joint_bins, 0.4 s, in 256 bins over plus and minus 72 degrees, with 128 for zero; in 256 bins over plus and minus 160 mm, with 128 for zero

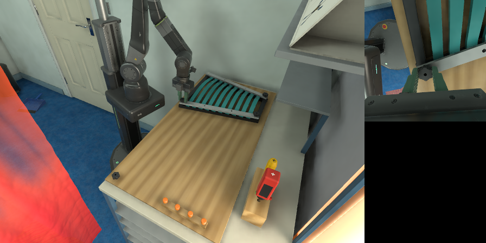R joints -36 22 121 0 37 113, 333 122 61, 0 0 -100, 97 22 0, 28. Torso joints 484. Base. Camera 1010 -538 745, -53 52 -67, 69 72 1

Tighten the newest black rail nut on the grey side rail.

128 128 128 128 128 128 92 128 128 128 128
